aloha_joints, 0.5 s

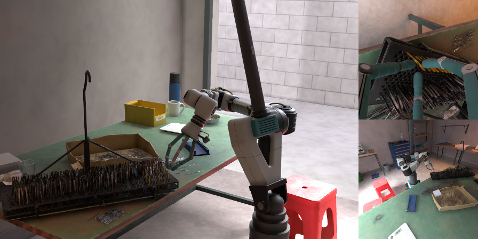R joints 110 4 -75 124 -105 78 -126, 338 245 127, 15 54 -83, 33 76 56, 15, tips 0 -12 199, 12 7 199, -13 7 199. Torso joints 133. Base. Camera -1056 1460 843, 71 -65 -27, -67 -74 1
[1.927, 0.071, -1.307, 2.168, -1.825, 1.355, -2.198, 0.08, 0.000, -0.012, 0.199, 0.012, 0.007, 0.199, -0.013, 0.007, 0.199, 0.133, 0.000, 0.000, 0.000]

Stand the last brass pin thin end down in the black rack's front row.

[2.013, 0.226, -1.181, 2.241, -1.637, 1.540, -1.780, 0.07, 0.000, -0.013, 0.199, 0.011, 0.006, 0.199, -0.011, 0.006, 0.199, 0.133, 0.000, 0.000, 0.000]
